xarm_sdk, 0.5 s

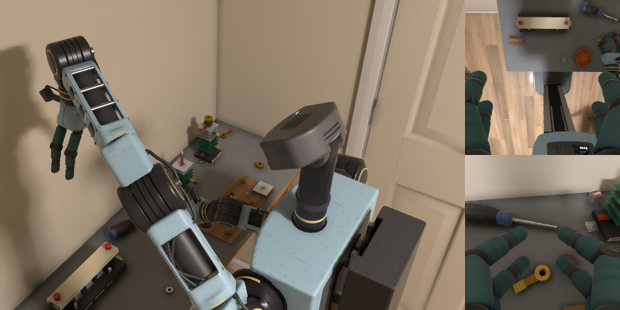R 527 -203 61, 86 -8 -50, -9 -100 0, 30, tips 19 -23 131, 19 23 131, -19 23 131, -19 -23 131. L 505 119 514, 0 0 -100, 0 -100 0, 112, tips 19 66 131, 19 -66 131, -19 -66 131, -19 66 131. Base. Camera -214 786 1302, 38 -67 -64, -86 -51 3
right.set_servo_cartesian([527.0, -203.5, 61.3, -179.6, -60.2, -5.5])
right.set_gripper_position(228)
right.move_thumb(18.6, -23.3, 131.2)
right.move_index(18.6, 22.8, 131.2)
right.move_middle(-18.6, 23.1, 131.1)
right.move_ring(-18.6, -22.8, 131.2)
left.set_servo_cartesian([504.8, 119.5, 513.7, -179.9, 0.1, 0.0])
left.set_gripper_position(850)
left.move_thumb(18.6, 66.1, 131.0)
left.move_index(18.6, -66.1, 131.0)
left.move_middle(-18.6, -66.1, 131.0)
left.move_ring(-18.6, 66.1, 131.0)
base.move(0.0, 0.0, 0.0)

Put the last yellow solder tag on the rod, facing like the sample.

right.set_servo_cartesian([525.5, -204.5, 57.5, -180.6, -60.1, -35.8])
right.set_gripper_position(227)
right.move_thumb(18.6, -22.9, 131.5)
right.move_index(18.6, 23.3, 131.4)
right.move_middle(-18.6, 23.3, 131.5)
right.move_ring(-18.6, -23.4, 131.5)
left.set_servo_cartesian([505.4, 120.4, 513.4, -180.0, 0.0, 0.0])
base.move(0.1, 0.0, 0.0)
